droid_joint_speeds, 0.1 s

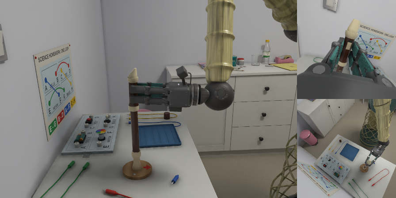R joints 123 -4 23 106 39 89 155, 873 -91 263, 90 -43 4, -43 -90 -1, 24. Torso joints 592. Camera 1090 574 465, -34 -89 -30, -93 36 -3

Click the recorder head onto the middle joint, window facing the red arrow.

[0.00, 0.00, 0.00, 0.00, 0.00, 0.00, 0.00, 0.86, 0.000]
